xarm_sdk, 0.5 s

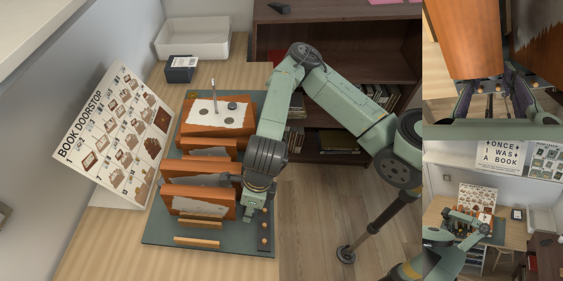R 539 231 916, 10 3 -99, 23 -97 0, 41. Base. Camera 424 522 1570, 37 -53 -76, -88 -47 -10
arm.set_servo_cartesian([538.5, 231.0, 916.1, -179.8, -6.2, 13.4])
arm.set_gripper_position(292)
base.move(0.0, 0.0, 0.0)

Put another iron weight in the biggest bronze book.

arm.set_servo_cartesian([538.5, 230.9, 916.1, -179.8, -6.3, 13.4])
arm.set_gripper_position(8)
